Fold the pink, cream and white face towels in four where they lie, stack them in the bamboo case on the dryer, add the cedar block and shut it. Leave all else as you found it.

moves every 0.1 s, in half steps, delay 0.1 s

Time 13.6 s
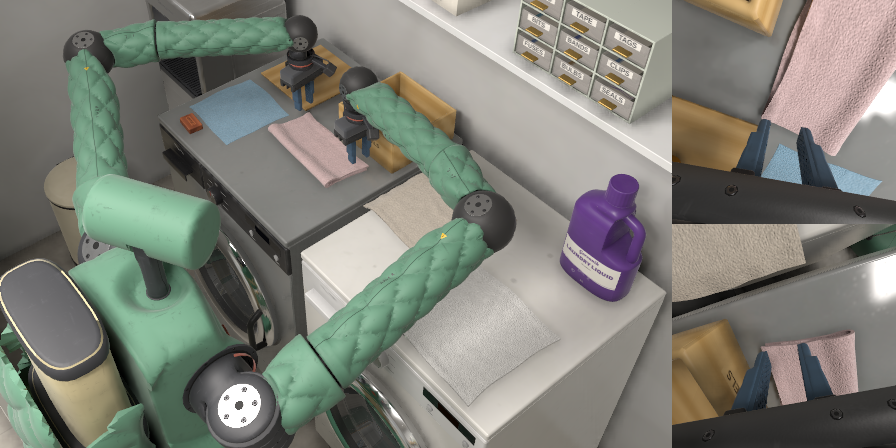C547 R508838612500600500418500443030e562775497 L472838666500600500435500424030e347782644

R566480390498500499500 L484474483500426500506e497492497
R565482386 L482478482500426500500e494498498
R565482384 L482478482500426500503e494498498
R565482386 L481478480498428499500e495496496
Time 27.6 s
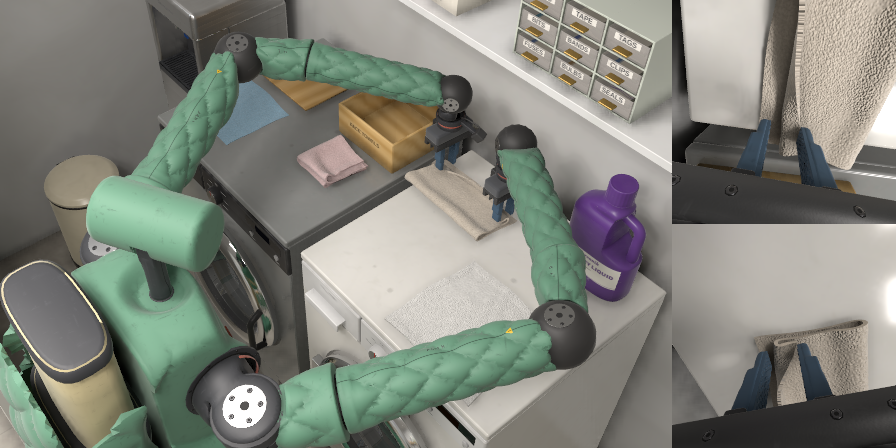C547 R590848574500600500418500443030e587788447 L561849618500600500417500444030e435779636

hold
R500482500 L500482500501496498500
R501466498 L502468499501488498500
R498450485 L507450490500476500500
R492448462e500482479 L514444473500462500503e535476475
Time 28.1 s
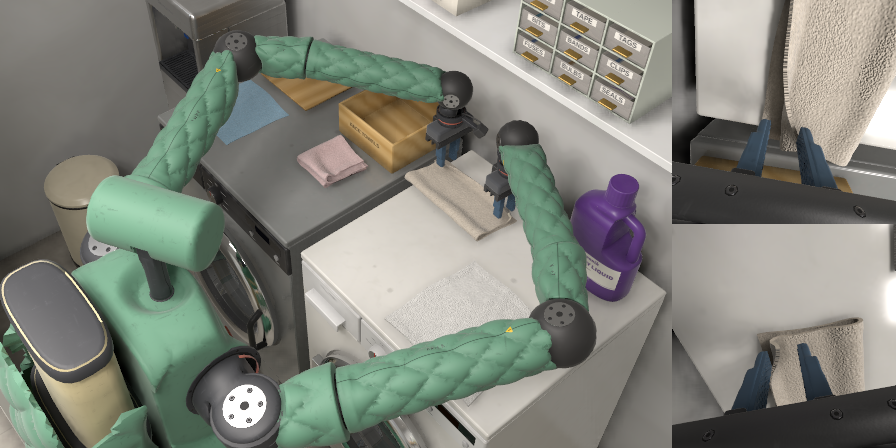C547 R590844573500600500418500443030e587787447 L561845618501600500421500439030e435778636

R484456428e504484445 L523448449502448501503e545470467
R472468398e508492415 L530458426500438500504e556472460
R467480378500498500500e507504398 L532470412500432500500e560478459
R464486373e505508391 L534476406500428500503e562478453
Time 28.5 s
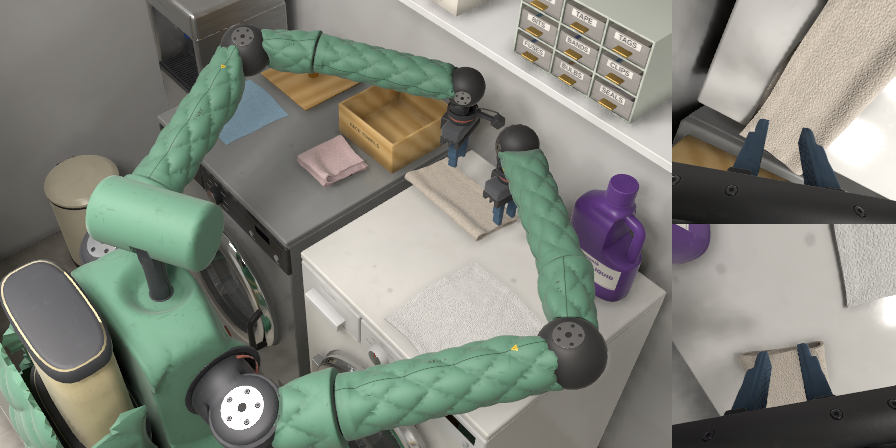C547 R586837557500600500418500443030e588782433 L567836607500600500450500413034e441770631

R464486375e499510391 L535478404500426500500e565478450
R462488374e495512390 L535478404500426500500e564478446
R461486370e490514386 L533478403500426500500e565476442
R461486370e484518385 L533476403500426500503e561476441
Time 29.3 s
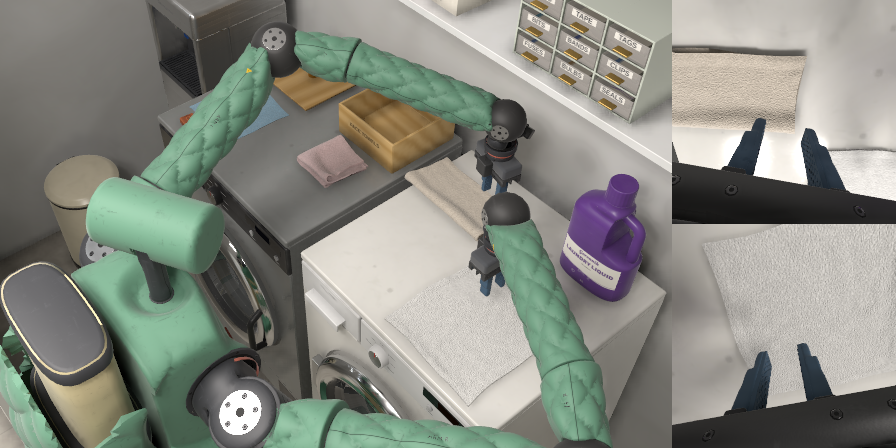C547 R572832501500600500418501442030e581786376 L582828567500600501550501414040e462753607

R461486376e456532387 L506492481498482499500
R460486374500500500500 L499496496
R463484379
R466488388
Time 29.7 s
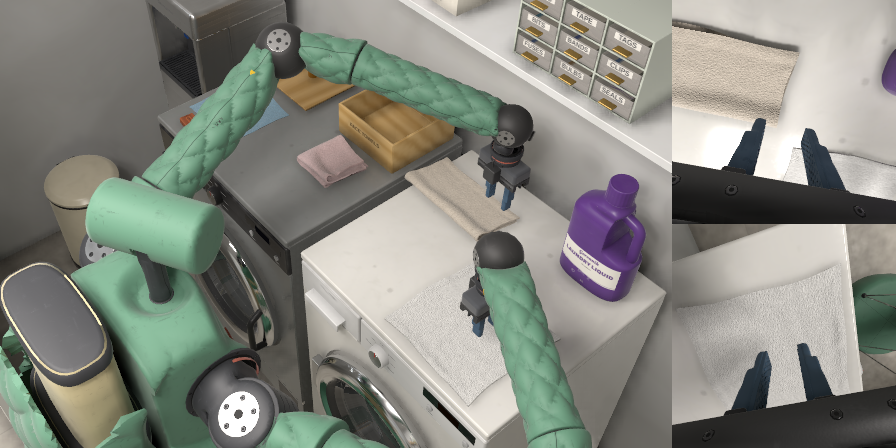C547 R565830478501600501419501442030e573791357 L583827564500600500557500418040e464752605

R474490411
R481492442
R490494472
hold
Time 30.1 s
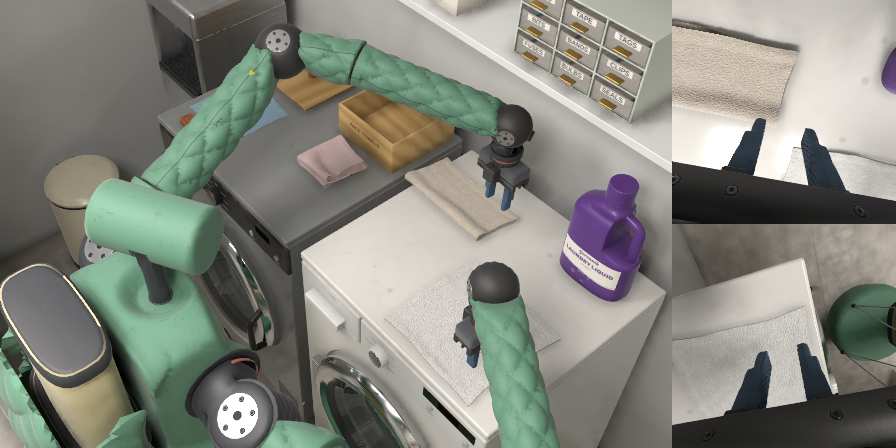C547 R561828462500600501419501442030e562800339 L583827564500600500557500418040e464753606

hold
hold
hold
hold
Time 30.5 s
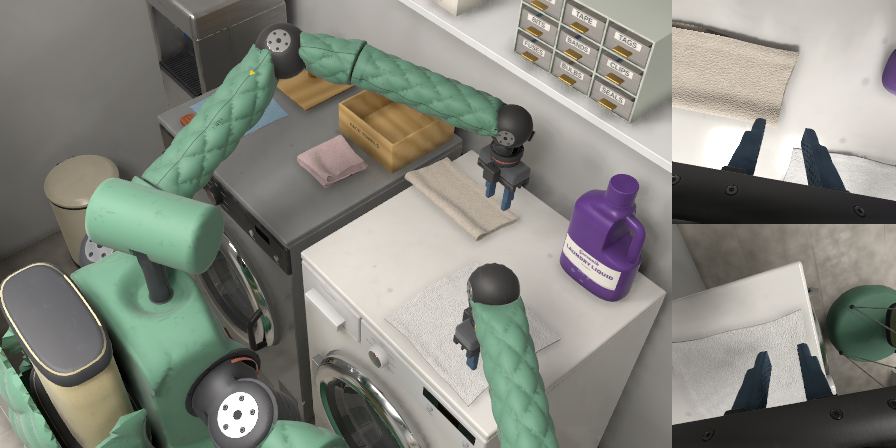C547 R561828461500600500419500442030e562800339 L583827564500600500557500418040e464753606

hold
R497496503 L496496501
hold
hold
hold
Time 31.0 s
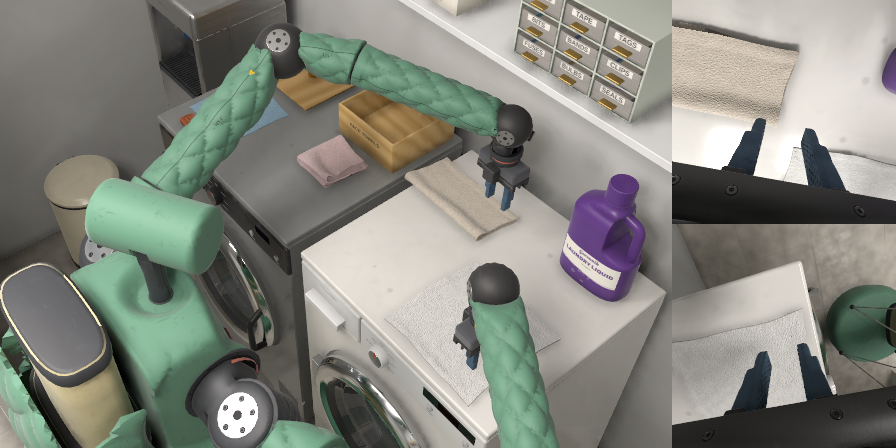C547 R561828462500600500419500442030e563799339 L583827564500600500557500418040e463753606

R496496499 L497512510
L496532520
L497558532
L497568539
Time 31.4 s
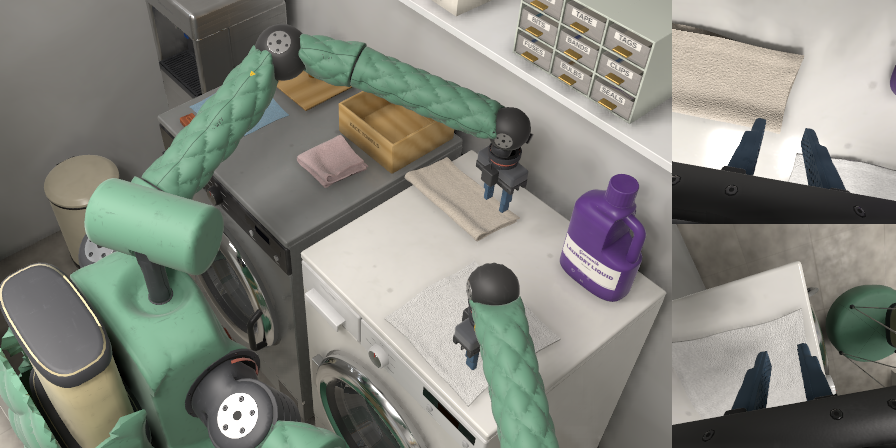C547 R561828462500600500419500442030e562800339 L583832567500600500557500418040e464755607

L496576536e517548513
L495572526e519540506
L495560511
L497546503
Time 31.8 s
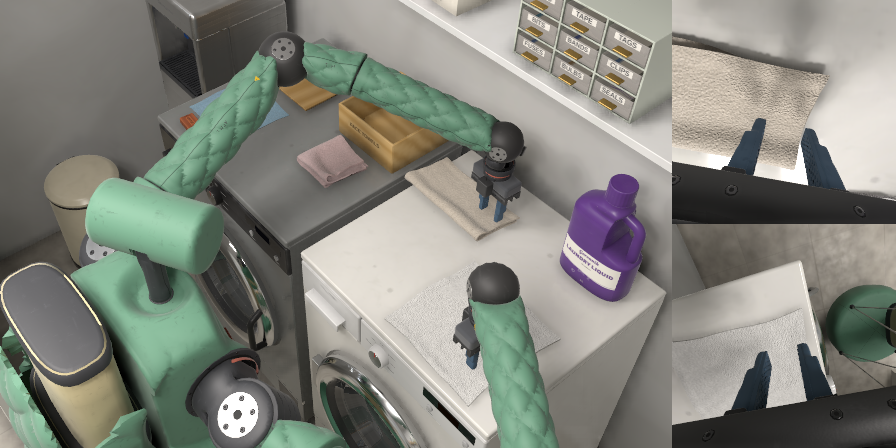C547 R561828462500600500419500442030e562800339 L582847573500600500557500418040e464762611

L498528499
L498516501500500500487
L494504505
L491502508500498500490
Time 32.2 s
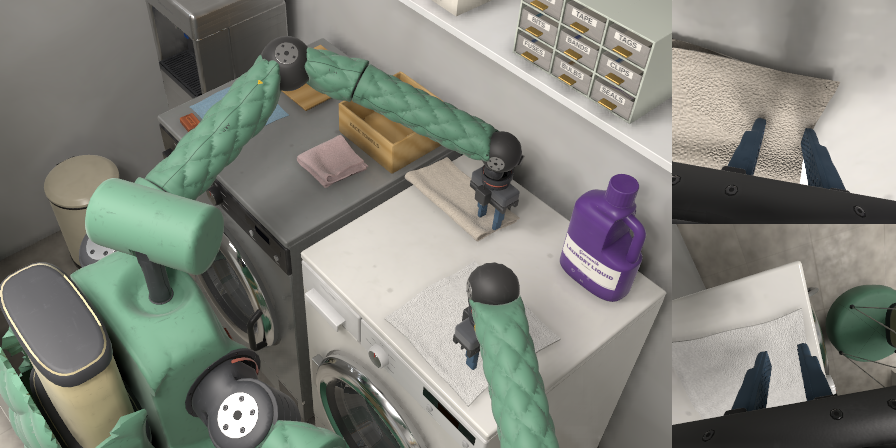C547 R561828462500600500419500442030e562800339 L582853574500600500557500418039e465766612

L491502510500498500490
L491502510500500500490
L490502512500500500490
L488500511500500500491
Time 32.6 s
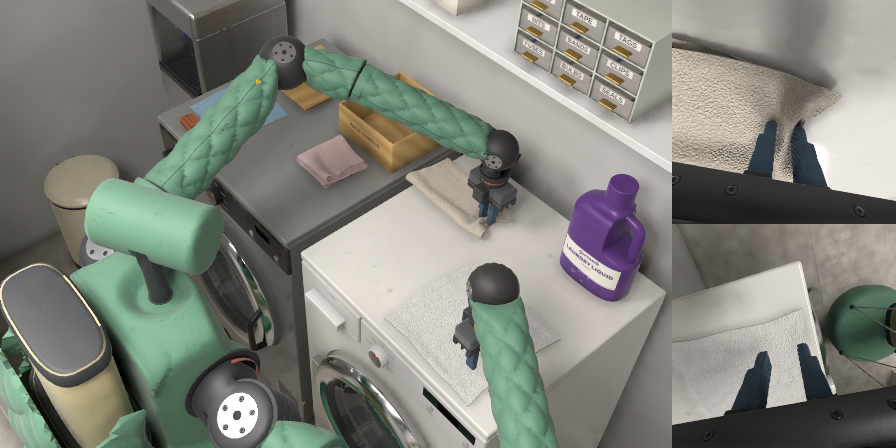C547 R561828462500600500419500442030e562800339 L581853575500600500557500418017e464766613

L491502508500500500491
L495502503500500500491
L498502499500500500495
L498502499500500500495
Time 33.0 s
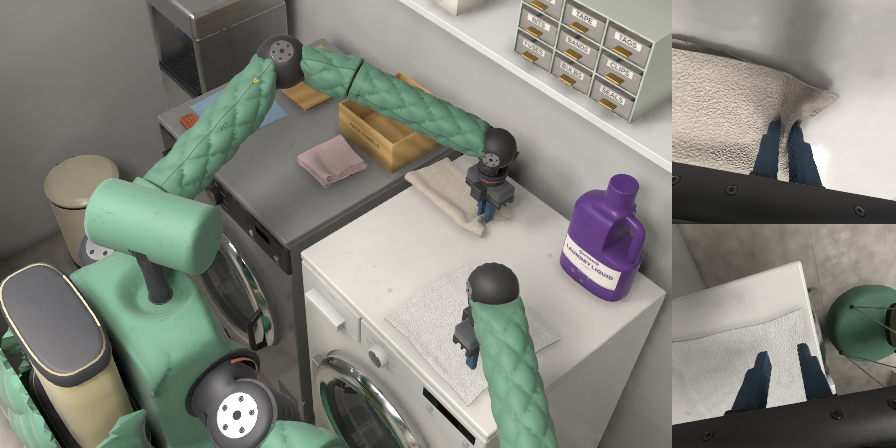C547 R561828462500600500419500442030e562800339 L580853576500600500557500418011e463766614

L496502501500500500495
hold
hold
hold
L494478505e507496492
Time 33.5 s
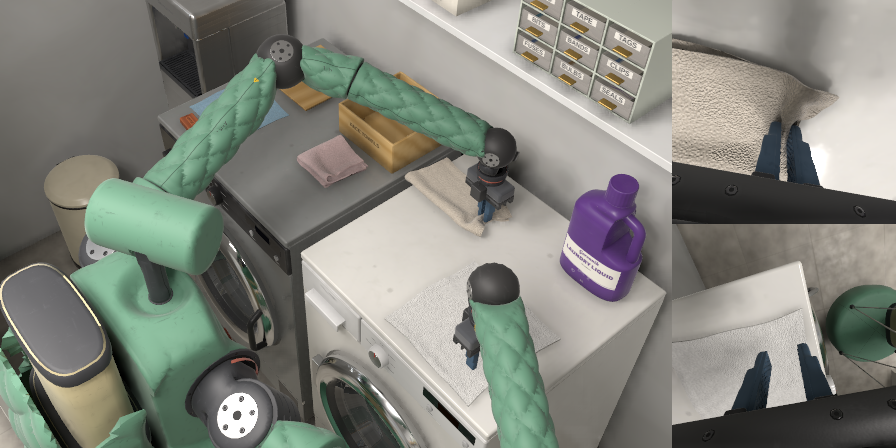C547 R561828462500600500419500442030e562800339 L580853576500600500557500418008e463766614

L488454511e497484495
L481438523e487480502
L473440534
L468446545
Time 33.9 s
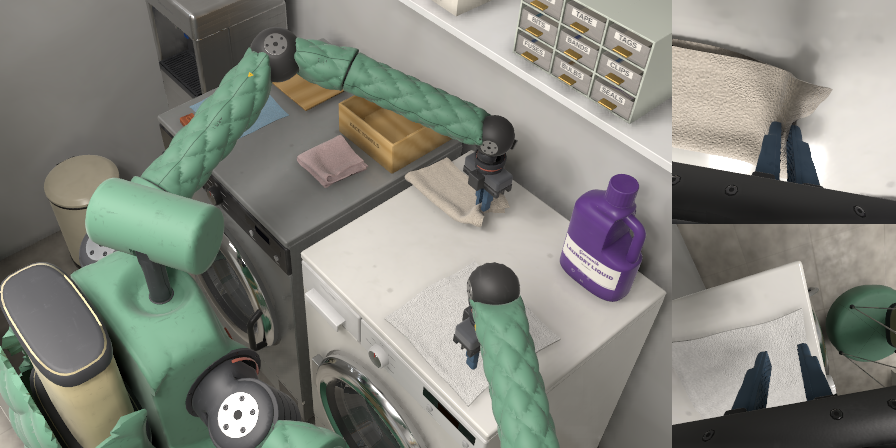C547 R561828462500600500419500442030e562800339 L578844580500600500557500418008e459762615

L461456553
L457468560e464496523
L454478564e464498525
L454488564e463506527
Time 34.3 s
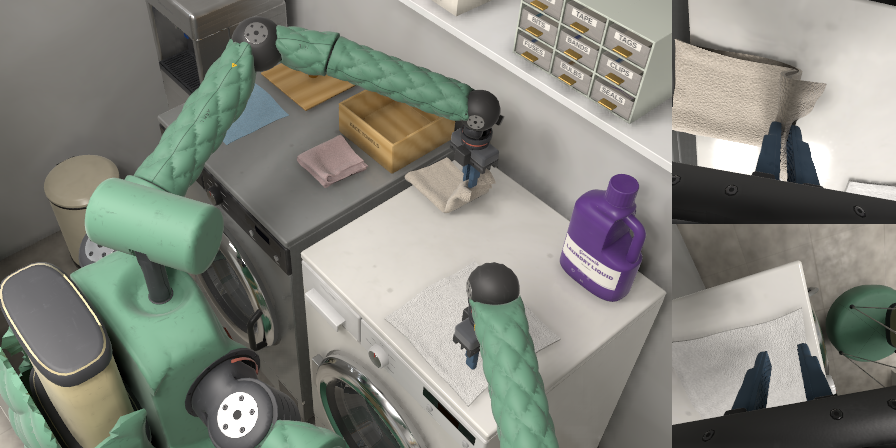C547 R561828462500600500419500442030e562800339 L570837591500600500557500418008e450759620

L454498564e464514529
L457510560e469518526
L458518557
L464528550
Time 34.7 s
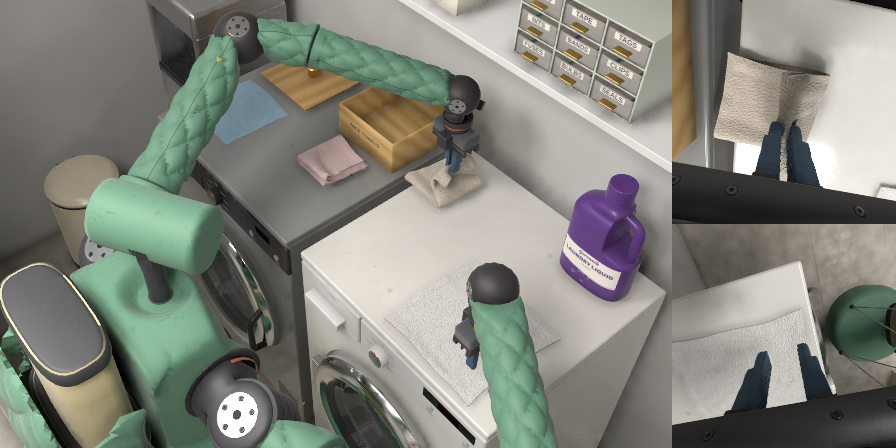C547 R561828462500600500419500442030e562800339 L561837604500600500557500418008e439759626

L469534541
L479540527
L484540518500500500518e508524509
L487526515
